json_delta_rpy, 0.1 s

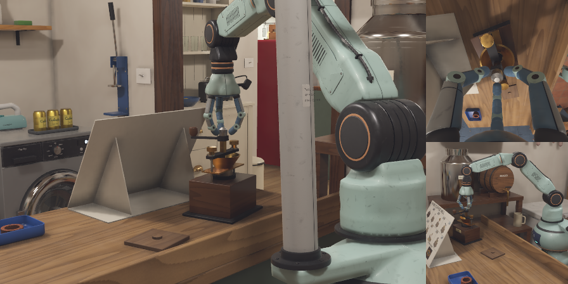R 604 -20 230, 1 -1 -100, -96 28 -1, 31, tips 0 -24 147, 20 12 146, -20 12 147. Base. Camera -766 710 457, 88 -45 -17, -46 -89 -1

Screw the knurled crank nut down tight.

{"arm": {"grip": 0.16, "thumb": {"thumb_x": 0.0, "thumb_y": 2.5, "thumb_z": 0.0}, "index": {"index_x": -2.1, "index_y": -1.0, "index_z": 0.0}, "middle": {"middle_x": 2.0, "middle_y": -1.5, "middle_z": 0.0}}}
